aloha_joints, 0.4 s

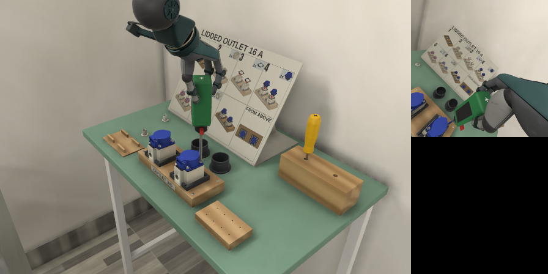R joints 68 34 122 -16 4, 268 -480 270, 6 -3 -100, 31 -95 4, 36, tips 3 22 123, 27 72 126, 7 75 125. Torso joints 838. Base. Camera -371 -174 608, 75 -38 -54, -44 -90 1
[1.195, 0.595, 2.130, -0.276, 0.074, 0.38, 0.003, 0.022, 0.123, 0.027, 0.072, 0.126, 0.007, 0.075, 0.125, 0.838, 0.000, 0.000, 0.000]

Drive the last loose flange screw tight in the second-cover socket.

[1.198, 0.615, 2.126, -0.293, 0.077, 0.22, 0.020, 0.061, 0.109, 0.022, 0.050, 0.119, 0.006, 0.057, 0.119, 0.838, 0.000, 0.000, 0.000]
